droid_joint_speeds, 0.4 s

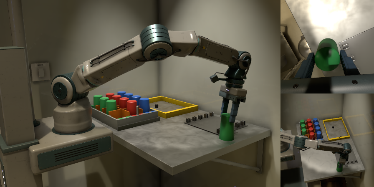R joints -121 -61 -126 68 -46 83 12, 562 -341 88, -16 6 -99, 33 94 0, 51. Torso joints 572. Base. Camera -288 -1002 413, 54 81 -21, 83 -56 -3

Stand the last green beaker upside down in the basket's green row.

[0.00, 0.05, 0.03, -0.02, 0.02, 0.06, -0.01, 0.59, 0.000, 0.000, 0.000, 0.000]
